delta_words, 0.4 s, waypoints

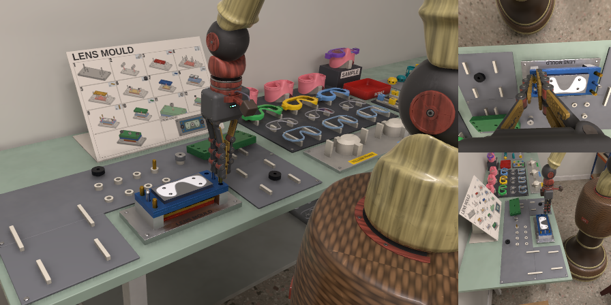R 5 469 845, 0 100 0, -80 0 -60, 8. Base. Camera 573, 2 46 89, 100 -4 0

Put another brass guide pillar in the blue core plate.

R right 1 down 3 near 1 tipaway 0 close 8 B500500500
